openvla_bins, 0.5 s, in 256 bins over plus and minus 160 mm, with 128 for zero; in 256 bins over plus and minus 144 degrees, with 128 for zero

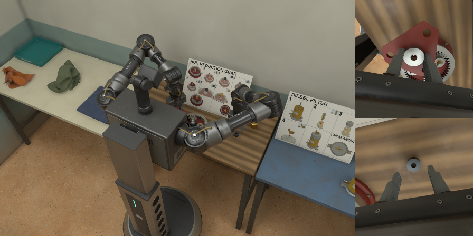R 352 60 1924, 7 66 75, 90 29 -33, 54. L -1 -43 1958, 6 66 75, 89 -37 26, 38. Base. Camera 1565, -6 -66 -75

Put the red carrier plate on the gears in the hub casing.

128 128 128 128 128 128 126 190 140 98 128 133 133 66 128 128 128
